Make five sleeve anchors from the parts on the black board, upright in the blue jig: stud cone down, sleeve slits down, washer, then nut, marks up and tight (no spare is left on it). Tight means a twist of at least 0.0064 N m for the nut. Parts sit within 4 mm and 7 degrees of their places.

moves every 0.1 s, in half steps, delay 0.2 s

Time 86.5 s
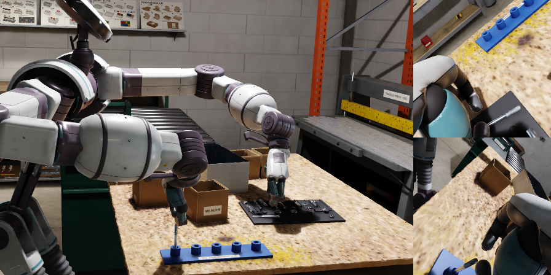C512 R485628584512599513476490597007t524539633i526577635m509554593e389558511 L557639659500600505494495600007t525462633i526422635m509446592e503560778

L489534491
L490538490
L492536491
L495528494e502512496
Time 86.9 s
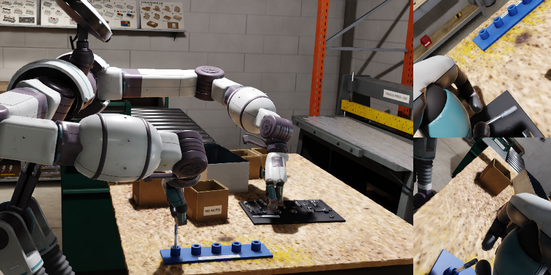C512 R485628585512599513476491597007t524539633i526577635m509554593e389558511 L555644658500600505494495600007t525462633i526422635m509446592e504563777

L496520498e500506497
L497516500e500506500
L500510500e500504500
L500508500e500504500
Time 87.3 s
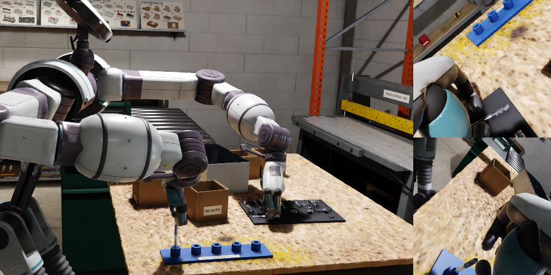C512 R485628585512599513476491597007t524539633i526577635m509554593e389558511 L554650657500600505494495600007t525462633i526422635m509446592e504565776

L503500500
hold
hold
hold
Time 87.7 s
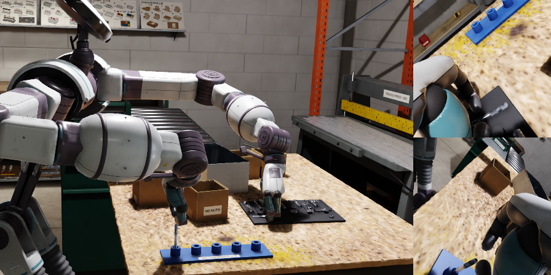C512 R485628584512599513476490597007t524539633i526577635m509554593e389558511 L554651657500600505494495600007t525462633i526422635m509446592e504566776

Lt499497500i500503500
Lt500495500i501505500
hold
Lt500497500i501505500
Lt499497500i500505500
